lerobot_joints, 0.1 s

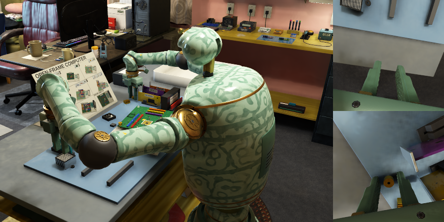R joints 108 31 -107 45 -108 99 -93, 664 -340 845, -1 0 -100, -97 25 1, 30. L joints 147 75 -115 107 -121 129 -109, 437 416 1001, -1 0 -100, -100 6 0, 26. Torso joints 197. Base. Camera -293 1085 1595, 42 -80 -44, -88 -47 2
{"right_j1.pos": 108.0, "right_j2.pos": 30.7, "right_j3.pos": -106.6, "right_j4.pos": 45.3, "right_j5.pos": -107.8, "right_j6.pos": 99.2, "right_j7.pos": -92.9, "right_grip.pos": 27, "left_j1.pos": 147.1, "left_j2.pos": 75.3, "left_j3.pos": -115.4, "left_j4.pos": 107.0, "left_j5.pos": -121.2, "left_j6.pos": 128.7, "left_j7.pos": -108.6, "left_grip.pos": 24, "t1.pos": 197.3, "forward.pos": 0.0, "left.pos": 0.0, "turn_left.pos": 0.0}

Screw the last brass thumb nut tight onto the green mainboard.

{"right_j1.pos": 108.0, "right_j2.pos": 31.0, "right_j3.pos": -106.5, "right_j4.pos": 45.8, "right_j5.pos": -107.8, "right_j6.pos": 99.0, "right_j7.pos": -92.6, "right_grip.pos": 0, "left_j1.pos": 147.1, "left_j2.pos": 75.3, "left_j3.pos": -115.4, "left_j4.pos": 107.0, "left_j5.pos": -121.2, "left_j6.pos": 128.7, "left_j7.pos": -108.6, "left_grip.pos": 24, "t1.pos": 197.3, "forward.pos": 0.0, "left.pos": 0.0, "turn_left.pos": 0.0}
